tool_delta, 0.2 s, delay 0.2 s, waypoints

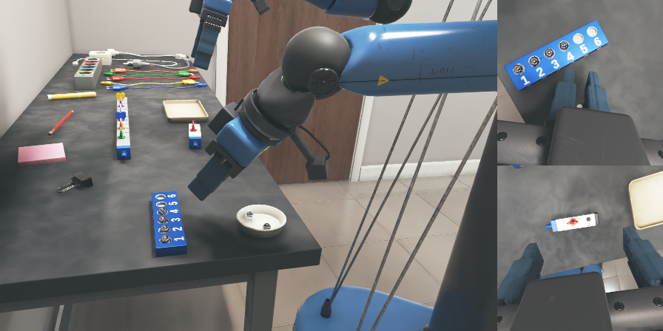R -90 134 832, -27 96 -4, -17 0 99, 94. L -45 248 490, -55 80 25, 40 -2 92, 15. Camera 1049, 2 40 91, 100 -6 0

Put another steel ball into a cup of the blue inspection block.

R500500500 L442530464492504507500
